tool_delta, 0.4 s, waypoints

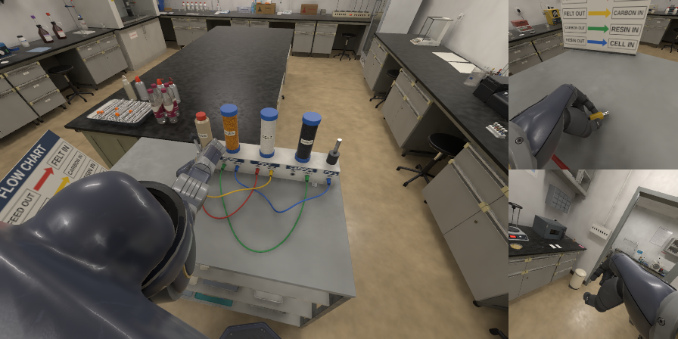R 525 430 -292, 35 84 -42, 17 -50 -85, 15, tips 15 26 124, 15 69 126, 7 43 74, -10 40 66, -22 39 59. L -326 677 612, -40 84 37, 68 0 73, 1, tips 16 -35 124, 16 -59 125, 7 -43 69, -10 -40 61, -21 -39 55. Base. Head 39 46. Camera 692, 0 72 69, 100 0 0

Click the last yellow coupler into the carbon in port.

R500500500500500500501t500500501i500500500m500500500r500500500l500500500 L501500497500500500499t503471488i504527487m500500495r500499496l500499497 B500500500
